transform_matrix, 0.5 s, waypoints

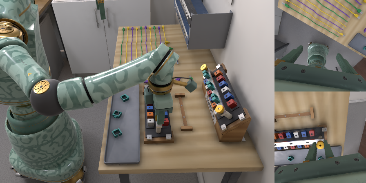R 533 -532 98, 0 0 -100, -14 -99 0, 23. L 457 48 228, 0 0 -100, 0 -100 0, 110. Camera 360 -968 625, 18 72 -67, 96 -27 -4
right matrix: 0.990 -0.140 0.002 0.533 -0.140 -0.990 0.001 -0.532 0.001 -0.001 -1.000 0.098; gripper: 0.023
left matrix: 1.000 0.000 -0.001 0.457 0.000 -1.000 0.000 0.048 -0.001 0.000 -1.000 0.228; gripper: 0.110

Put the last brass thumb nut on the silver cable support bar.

right matrix: 0.990 -0.140 0.000 0.534 -0.140 -0.990 -0.007 -0.531 0.001 0.007 -1.000 0.088; gripper: 0.000
left matrix: 1.000 0.001 0.000 0.457 0.001 -1.000 0.000 0.048 0.000 0.000 -1.000 0.228
